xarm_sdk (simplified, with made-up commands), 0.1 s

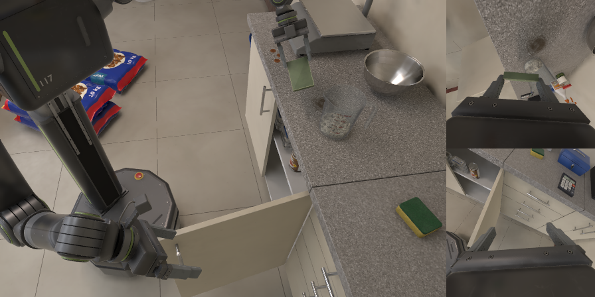R 627 -151 535, 47 52 -71, 88 -32 35, 110. L 505 569 528, 58 -28 -77, 74 57 35, 69. Camera 836 -287 1175, -37 50 -79, 80 60 0
right.set_servo_cartesian([627.1, -151.5, 534.9, 153.8, -37.7, 86.7])
right.set_gripper_position(850)
left.set_servo_cartesian([505.3, 568.7, 528.3, 155.5, 32.2, 113.8])
left.set_gripper_position(536)

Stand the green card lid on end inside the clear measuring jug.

right.set_servo_cartesian([627.0, -151.7, 535.0, 153.8, -37.8, 86.8])
left.set_servo_cartesian([518.6, 561.6, 548.4, 155.1, 26.4, 107.1])
left.set_gripper_position(524)
